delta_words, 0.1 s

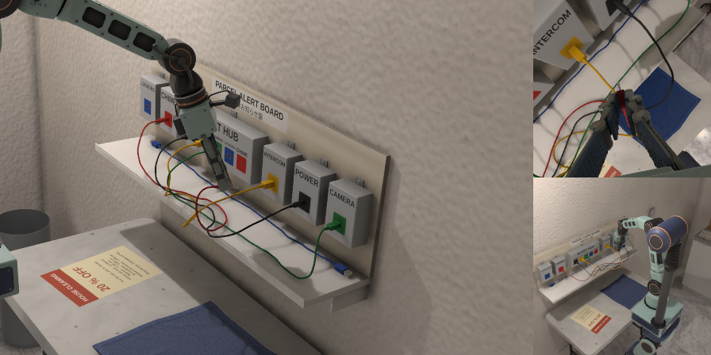R -44 691 1515, 37 93 3, 8 0 -100, 10. Base. Camera 835, 3 41 91, 100 -7 0

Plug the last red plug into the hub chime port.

R left 18 down 1 away 26 tipaway 1 ccw 9 close 10
